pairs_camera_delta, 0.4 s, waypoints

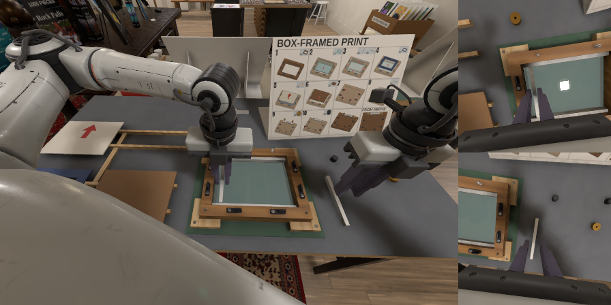R 279 87 393, 0 64 77, 100 2 -3, 30. L -19 71 454, 0 64 76, 100 2 -2, 16. Base. Camera 419, 0 -64 -77

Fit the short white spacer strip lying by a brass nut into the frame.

R: position x=+0 y=+0 z=+0 | L: position x=+9 y=-13 z=-16 | base forward=+0 left=+0 turn_left=+0.0
